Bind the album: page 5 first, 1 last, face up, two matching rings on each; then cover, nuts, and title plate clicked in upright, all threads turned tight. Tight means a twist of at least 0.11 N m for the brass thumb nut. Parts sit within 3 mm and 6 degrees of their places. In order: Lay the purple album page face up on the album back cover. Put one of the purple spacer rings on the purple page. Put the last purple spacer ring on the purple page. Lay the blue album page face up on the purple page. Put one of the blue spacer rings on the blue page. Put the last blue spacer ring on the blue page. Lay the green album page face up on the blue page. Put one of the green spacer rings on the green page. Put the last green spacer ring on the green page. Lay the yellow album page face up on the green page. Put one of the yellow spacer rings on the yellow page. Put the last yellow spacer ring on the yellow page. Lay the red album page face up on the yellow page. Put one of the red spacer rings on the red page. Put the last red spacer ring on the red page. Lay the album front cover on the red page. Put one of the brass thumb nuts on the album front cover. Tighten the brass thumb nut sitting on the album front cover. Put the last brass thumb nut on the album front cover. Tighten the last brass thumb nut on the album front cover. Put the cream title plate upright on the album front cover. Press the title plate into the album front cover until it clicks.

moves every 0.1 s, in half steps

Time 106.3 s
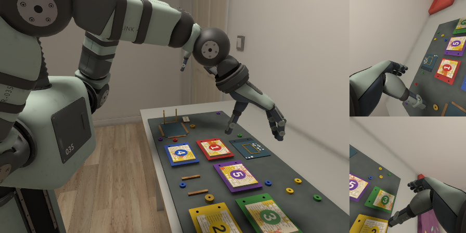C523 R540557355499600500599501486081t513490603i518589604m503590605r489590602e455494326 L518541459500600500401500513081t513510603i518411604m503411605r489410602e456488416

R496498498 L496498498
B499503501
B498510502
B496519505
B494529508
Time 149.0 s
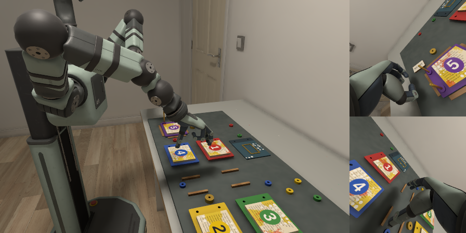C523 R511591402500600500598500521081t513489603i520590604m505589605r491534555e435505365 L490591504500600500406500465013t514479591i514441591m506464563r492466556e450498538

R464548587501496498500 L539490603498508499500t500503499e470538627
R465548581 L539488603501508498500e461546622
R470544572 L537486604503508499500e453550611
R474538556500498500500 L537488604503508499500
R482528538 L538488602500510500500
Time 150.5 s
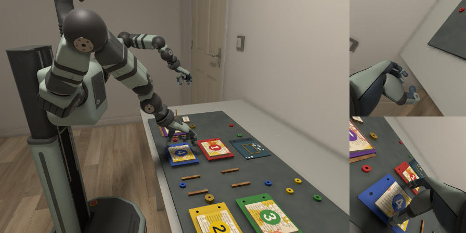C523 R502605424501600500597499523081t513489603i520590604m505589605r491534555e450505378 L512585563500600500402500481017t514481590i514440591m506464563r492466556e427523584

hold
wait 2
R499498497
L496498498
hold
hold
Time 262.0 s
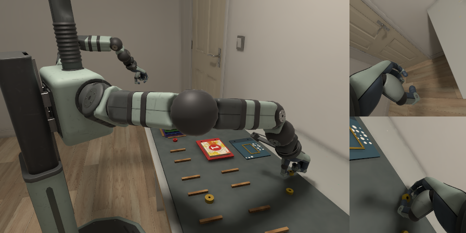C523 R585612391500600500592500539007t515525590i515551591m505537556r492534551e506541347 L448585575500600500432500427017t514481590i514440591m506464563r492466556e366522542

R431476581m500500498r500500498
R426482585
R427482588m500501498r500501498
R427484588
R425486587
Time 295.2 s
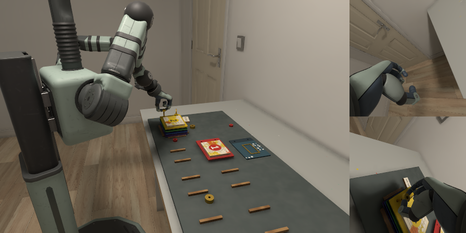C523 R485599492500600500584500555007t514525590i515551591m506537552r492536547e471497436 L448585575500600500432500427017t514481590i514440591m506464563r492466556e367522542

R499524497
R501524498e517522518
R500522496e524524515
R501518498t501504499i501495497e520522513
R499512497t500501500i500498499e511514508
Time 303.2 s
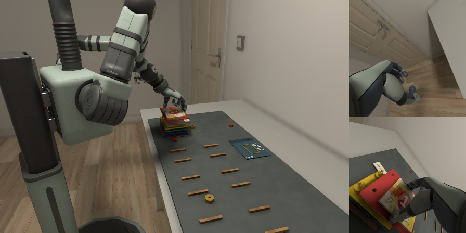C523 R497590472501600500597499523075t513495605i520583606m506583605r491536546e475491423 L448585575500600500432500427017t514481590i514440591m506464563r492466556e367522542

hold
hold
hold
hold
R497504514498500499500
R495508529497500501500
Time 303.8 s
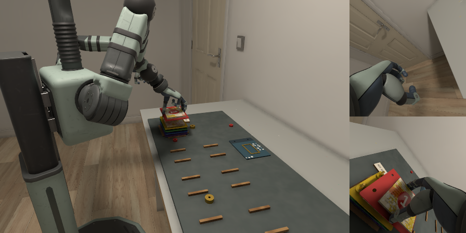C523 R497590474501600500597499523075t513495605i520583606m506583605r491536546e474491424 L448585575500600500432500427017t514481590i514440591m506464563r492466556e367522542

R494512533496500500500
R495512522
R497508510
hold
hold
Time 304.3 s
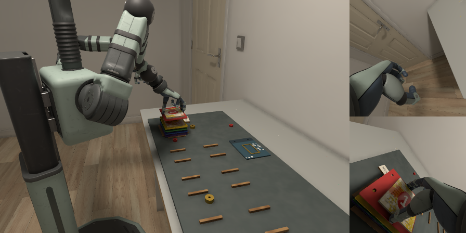C523 R496592479501600498597499523075t513495605i520583606m506583605r491536546e473494430 L448585575500600500432500427017t514481590i514440591m506464563r492466556e367522542

hold
hold
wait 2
R498498499497500501500
R498500499
R501504498
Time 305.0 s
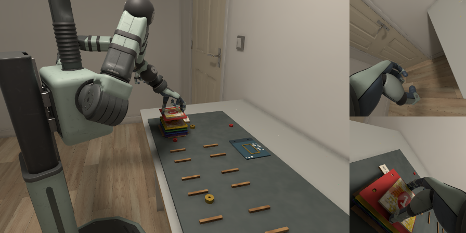C523 R496593479501600497597500523075t513495605i520583606m506583605r491536546e473494430 L448585575500600500432500427017t514481590i514440591m506464563r492466556e367522542

hold
R500504496
R499502497
R496504498
R498506499
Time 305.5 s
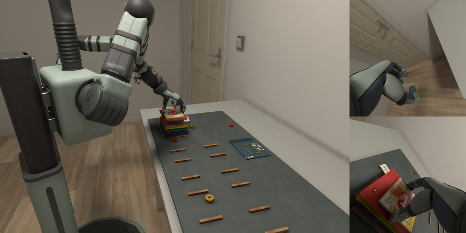C523 R496594479501600497597500523075t513495605i520583606m506583605r491536546e473495431 L448585575500600500432500427017t514481590i514440591m506464563r492466556e367522542

R499506497
R502504496
hold
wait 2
R497500496
R497502496t501519502m499490500
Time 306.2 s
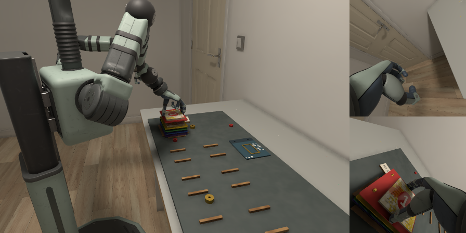C523 R496595479501600497597500523075t513495605i520583606m506583605r491536546e473495432 L448585575500600500432500427017t514481590i514440591m506464563r492466556e367522542

R497504496
R500504496
R500504496
R499504497
R499504497
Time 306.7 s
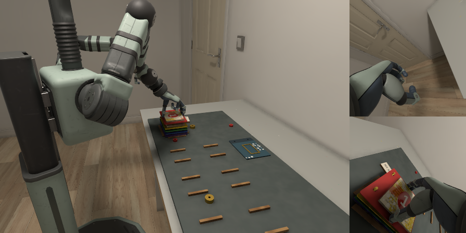C523 R496596479501600497597500523075t513495605i519583606m505583605r491536546e473496433 L448585575500600500432500427017t514481590i514440591m506464563r492466556e367522542

R499504497
R499506497
R499506497
R499506497
R499506497t500514502i500493501m500492500
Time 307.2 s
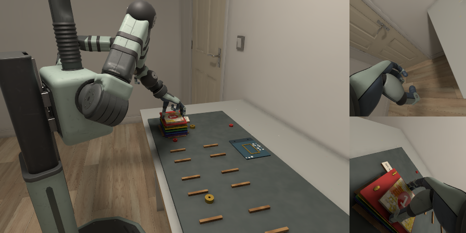C523 R496598479501600497597500523075t513495605i519583605m505583605r491536546e473497434 L448585575500600500432500427017t514481590i514440591m506464563r492466556e367522542

R499506497t500505501i500498500m500497500
R501504498t500499500i500501500m500501500
hold
Ri500501500m500501500
Rt500499500i500501500m500501500
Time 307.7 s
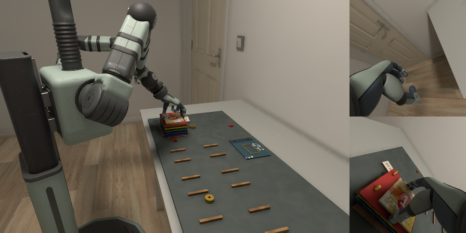C523 R496599479501600497597500523079t513493604i520585605m505584605r491536546e474497435 L448585575500600500432500427017t514481590i514440591m506464563r492466556e367522542

Rt500498499i500503500m500503500
R499490497t500498499m500504500
R499480497i500503499m500504500r500499503
R499472497t500499500r500499504
R497468496r500500505
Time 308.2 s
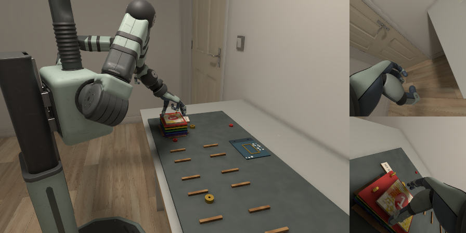C523 R496596479501600496597500523081t513491603i520588604m505589605r491535549e473496433 L448585575500600500432500427017t514481590i514440591m506464563r492466556e367522542

R499478497t499499500r501499505
Rr501499504
R501498498r500499503
hold
Rr500500501
Ri499500500m500495500
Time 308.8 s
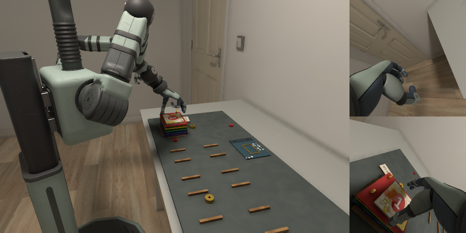C523 R496593479501600497597500523081t513490603i520589604m505589605r491534555e473494431 L448585575500600500432500427017t514481590i514440591m506464563r492466556e367522542

Ri497500500m499475496
Ri495500500m499455479
Ri494500500m500456465
Rm501474463
hold
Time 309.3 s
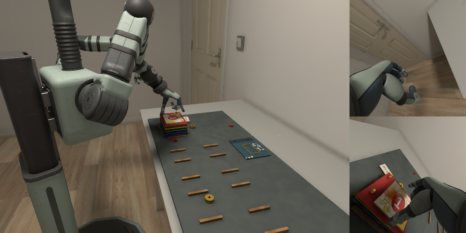C523 R496593479501600497597500523061t513490603i513589604m505538573r492534555e472494431 L448585575500600500432500427017t514481590i514440591m506464563r492466556e367522542

hold
Rm500500497
R502500496t500501501i500498501
R517498498502498501500t500504501i500495501
R534498500502496501500t500508501i500491498
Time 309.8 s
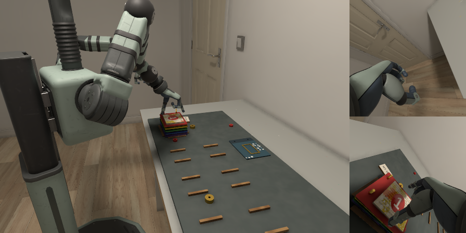C523 R497593479501600497597500523058t513491604i513586605m505537563r492534555e473494430 L448585575500600500432500427017t514481590i514440591m506464563r492466556e367522542

R552502501502496501500t500510497i500490493
R563510502501496498500t500510493i500490489
R572516502501494498500i500491489
R577518505502494501500t501502495i501491493
R579518505502494501500i501491497
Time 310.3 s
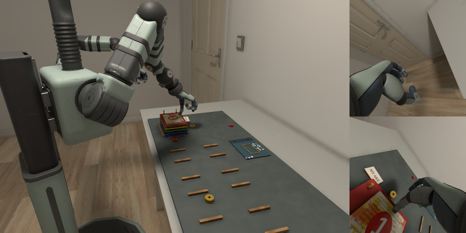C523 R513596480501600498596500527031t514509606i513568592m505537563r492534555e483498428 L448585575500600500432500427017t514481590i514440591m506464563r492466556e367522542

R580518503503494499500t498495490i501492499
R579518502503494499500t499499489
R578516504503494499500t500505491
R578518504502494501500t501508494
R579518505502494501500t501510497
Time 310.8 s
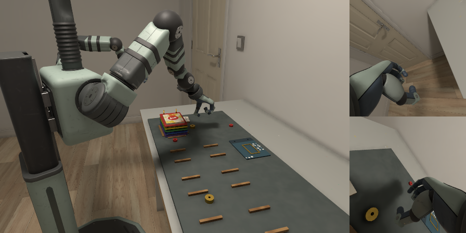C523 R534601482500600499595500533026t513510592i514560591m505537563r492534555e494505426 L448585575500600500432500427017t514481590i514440591m506464563r492466556e366522542

R580518503503494499500t499502500i500498500
R578518504503494499500t500502499i501495498m500500498r500500499
R578518504502494501500i500501500m500499500r500500501
R575520504500494500500t501504499i500502500
R567520502501494498500t500503500i500499500m500500501r500500501
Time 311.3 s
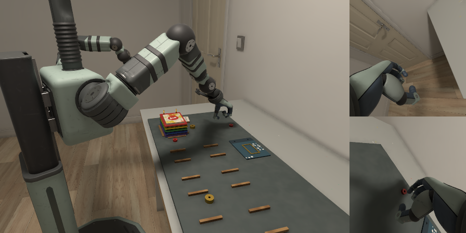C523 R555607483500600499593500538020t514516590i514559591m505536562r492534555e503514426 L448585575500600500432500427017t514481590i514440591m506464563r492466556e366523542

R556520501t500500501i500501500
R543518501503498499500t500501500
R528518499t500501500
R514510499
hold
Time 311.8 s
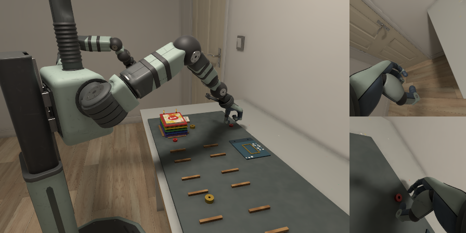C523 R565612484500600500592500539018t514518590i514560591m505537563r492534556e507522427 L448585575500600500432500427017t514481590i514440591m506464563r492466556e366523542

R499498497500500500500
hold
R499500497
R497512501
R495524504
R495528504
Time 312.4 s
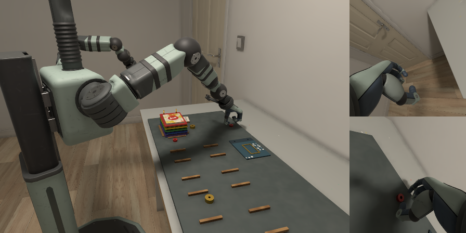C523 R565614484500600500592500539018t514519590i514560591m505537563r492534556e508523428 L448585575500600500432500427017t514481590i514440591m506464563r492466556e366523542

R499522502t501502500i500499500
R498516499t501505500i500496501
R499508497
Ri500495500
Rt500502500i501495500
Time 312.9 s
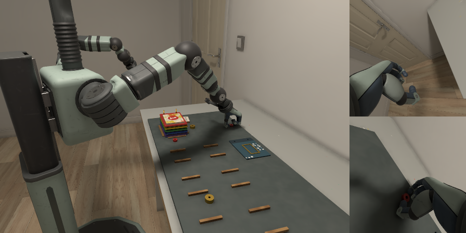C523 R565618485500600500592500539012t515523590i514557592m505537563r492534556e508526429 L448585575500600500432500427017t514481590i514440591m506464563r492466556e366523542

Ri501495500
Rt500502500i501495500
Rt500502500i500495500
Ri500497500
Rt500500499i500498499m500500499
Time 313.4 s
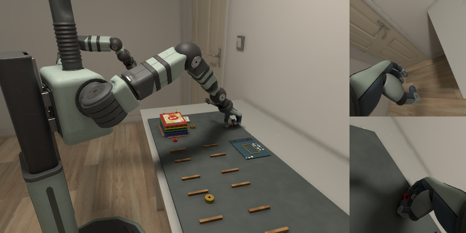C523 R565618485500600500592500539007t515525591i515552592m505537563r492534556e508526429 L448585575500600500432500427017t514481590i514440591m506464563r492466556e366523542

Rt500503498i501496498m500500498r500500498
R497500496t500505497i501495497m500500497
R490488497m500500497r500500497
R479476500t501506498i501494498m500500497
R461462504m500500497r500500498e488470493
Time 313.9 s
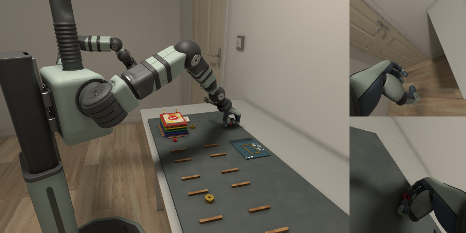C523 R563616485500600500592500539007t514525590i515552591m505537559r492534553e507524429 L448585575500600500432500427017t514481590i514440591m506464563r492466556e366523542

R443458505r500500498
R423458508m500500497r500500498
R408462509
R401466510m500500498r500500498
R401468510m500500498r500500498
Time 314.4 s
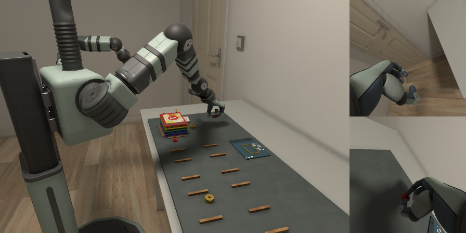C523 R543606488500600500592499540006t515525590i515551591m505537555r492534550e500512428 L448585575500600500432500427017t514481590i514440591m506464563r492466556e366523542

R401470510
R401470510m500501498r500501498
R400470512
R401470510
R407472508499500502500
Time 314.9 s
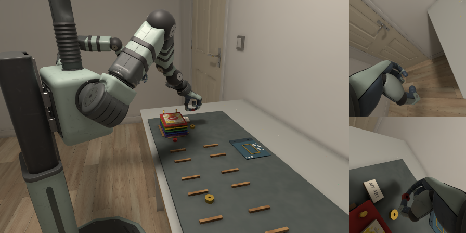C523 R517598491501600500592499540007t515525590i515551591m505538553r492535547e487502432 L448585575500600500432500427017t514481590i514440591m506464563r492466556e366523542

R416476509r500501499
R433484507
R450492505
R472496501
hold
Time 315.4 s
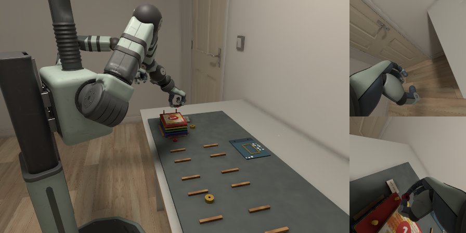C523 R501594494500600500592500539007t515525590i515551591m505538552r492536547e478499434 L448585575500600500432500427017t514481590i514440591m506464563r492466556e367522542

hold
hold
hold
R494506503
R490514506
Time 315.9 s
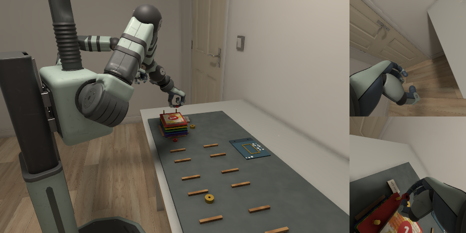C523 R500595494500600500592500540007t515525590i515551591m505538552r492536547e478499435 L448585575500600500432500427017t514481590i514440591m506464563r492466556e367522542

R493514505
R497508501
R501504498
R500504496
hold
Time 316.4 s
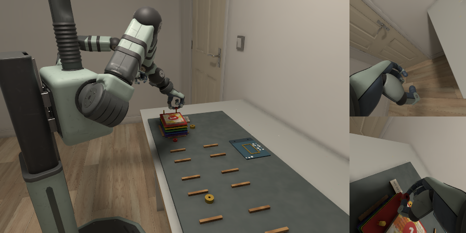C523 R500598495500600500592500540007t515525590i515551591m505538552r492536547e477501437 L448585575500600500432500427017t514481590i514440591m506464563r492466556e367522542

R499502497
R498502499
hold
R499502497
hold
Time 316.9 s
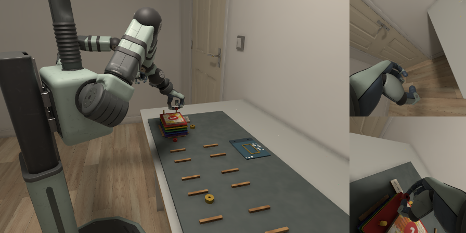C523 R500598495500600500592500540007t515525590i515551591m505538552r492536547e477501437 L448585575500600500432500427017t514481590i514440591m506464563r492466556e367522542

hold
hold
R499508497
R499516497
R499520497
R501516498t500504499i500495498
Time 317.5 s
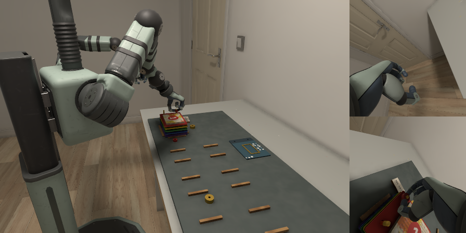C523 R500601495500600500592500540007t515525590i515551591m505538552r492536547e478503439 L448585575500600500432500427017t514481590i514440591m506464563r492466556e367522542

R499510497t500501499i500498499
R499506497t500499500i500501500
R499502497
Rt500498500i500501500
Ri500501500
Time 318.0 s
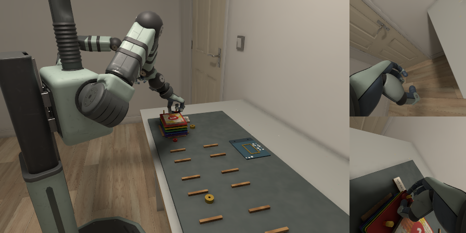C523 R500603495500600500592500540009t515524590i515553592m505538552r492536547e478504440 L448585575500600500432500427017t514481590i514440591m506464563r492466556e367522542

Rt500496501i500503500
Rt499495500i499506500m500499503r500499503
Rt499497500m500500505r500499504
Rm500500505r500499504
R501490494m500500505r500499505 L504496489500502500500
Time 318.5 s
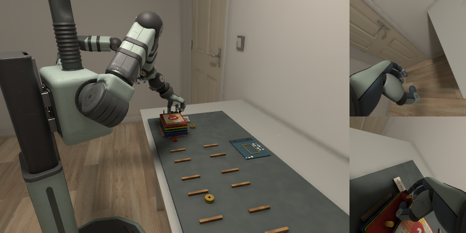C523 R500603495500600500592500540016t514519590i514559592m505537557r492535550e478504440 L448585575500600500432500427017t514481590i514440591m506464563r492466556e367522542

R506470485m500500505r500499504 L512492470500506500500
R515454467m500499504r500499504 L522492443500512500500
R532450440 L531494419500516500500
R550460420500498500500m500500501e538468421 L538498405500518500500
R566474413e550478416 L541502399500520500500
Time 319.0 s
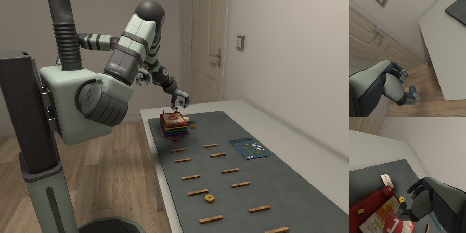C523 R506593484500600500592500540016t514520590i514559592m505536562r492534555e482496427 L454584560500600500424500435017t514481590i514440591m506464563r492466556e370518541

R575484413500498500500e551488414 L542506398500522500500
R575488416500498500500e546496411 L542506398500522500500
R575488416e544502406 L540504397500522500500
R576488414501498498500 L540504397500522500500
R577488412501496498500 L540504397500522500500
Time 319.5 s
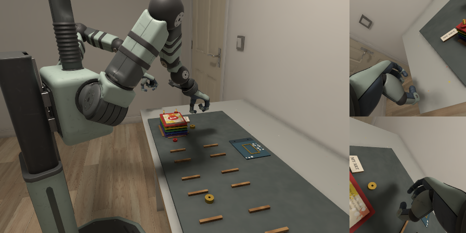C523 R526590463500600500591500542016t514520590i514559592m505537562r492534555e494495402 L465586534500600500413500451017t514481590i514440591m506464563r492466556e384510538

R576488414 L543504396498522499500
R576488414 L542504398498522499500e573478474
R575488416498498499500 L541504399500522500500e576482469
R575488416 L539504398500520500500e577482462
R575488416500498500500 L539504398498520499500
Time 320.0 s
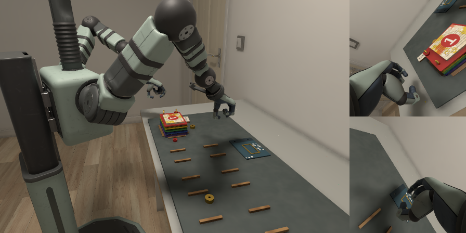C523 R546588441500600500590500544016t514520590i514559592m505537562r492534555e499501376 L477587508500600501405500468017t514481590i514440591m506464563r492466556e403503529

R575488416500498500500 L541504399498522499500
R571488420 L541504399501522498500
R561488429499498497500 L539504398500522500500
R547490446 L538504400498522499500
R531492464 L540504401498522499500e564508448
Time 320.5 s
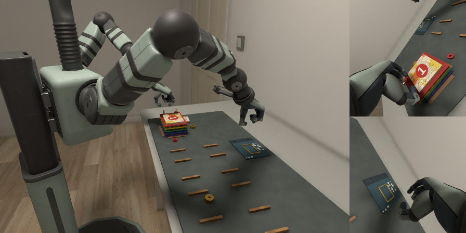C523 R563585421500600500589500545016t514520590i514559592m505537562r492534555e499507362 L488589481500600500401500487017t514481590i514440591m506464563r492466556e421500515

R513496484 L539504403498520499500e562512445
L538514405500520500500e560516444
R497498501500500500500 L533534413501522498500e563528448
L525556429499520497500e562542461
L514574458498516499500
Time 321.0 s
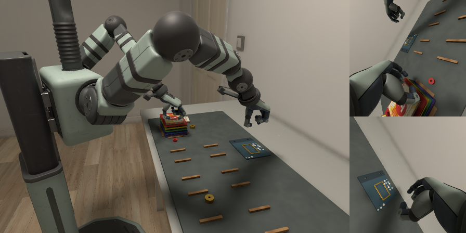C523 R566585419500600500589500545016t514520590i514559592m505537562r492534555e499508361 L498596458500600501400500506017t514481590i514440591m506464563r492466556e437506502

L505580482498512499500
L499566497
L497544501
L497520501
L497506501500502500500
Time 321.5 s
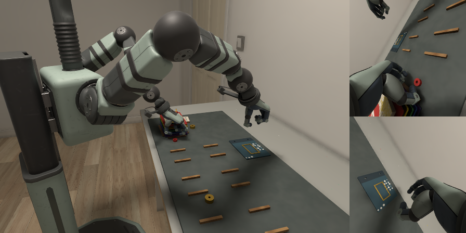C523 R566585419500600500589500545016t514520590i514559592m505537562r492534555e499508361 L499610455500600500401500511017t514481590i514440591m506464563r492466556e445515500

L497498501
hold
hold
hold
R495496502
hold
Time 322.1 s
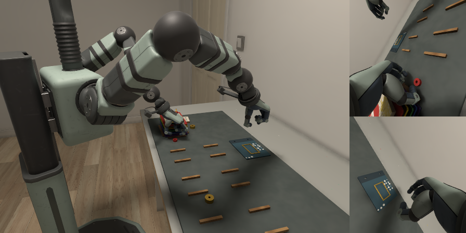C523 R565585419500600500589500545016t514520590i514559592m505537562r492534555e499508361 L499610455500600500401500512017t514481590i514440591m506464563r492466556e445515501

R496496503
hold
hold
L496512498
L496524495
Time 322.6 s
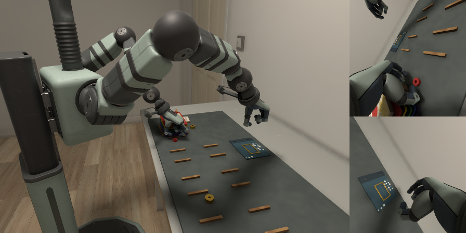C523 R565585420500600500589500545016t514520590i514559592m505537562r492534555e499508361 L499612455500600500401500512017t514481590i514440591m506464563r492466556e445515500

L496530495
L497524496t500499500i500502500
L498516499t501495500i501505500
L497508501
L497502501i500505500
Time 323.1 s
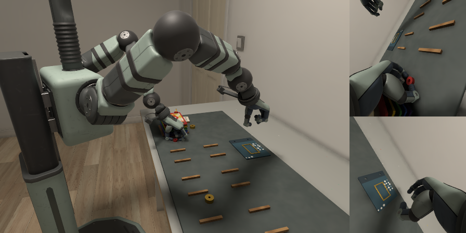C523 R565585420500600500589500545016t514520590i514559592m505537562r492534555e499508361 L499617454500600500401500512011t515477590i515443591m506464563r492466556e448519499

Li500505500
Lt500499500
Lt500498500i501504500
Lt500497500i501504500
Lt500497500i501504500
